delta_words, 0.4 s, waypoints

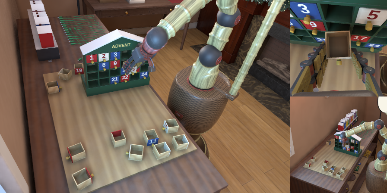R -2 578 883, -31 82 47, 84 0 55, 49. Camera 778, 7 65 76, 99 -11 0

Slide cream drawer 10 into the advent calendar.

R left 1 away 3 tipaway 0 close 6
